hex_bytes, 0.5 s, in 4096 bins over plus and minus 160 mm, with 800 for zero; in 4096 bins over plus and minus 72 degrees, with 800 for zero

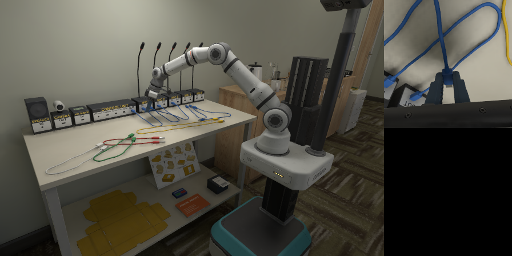R -250 428 1292, -34 94 -4, 11 0 -99, 15. Base. Camera 1301, 1 38 92, 100 -3 0

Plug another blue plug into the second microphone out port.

BAF3246AD9527AAB69FFF800800800
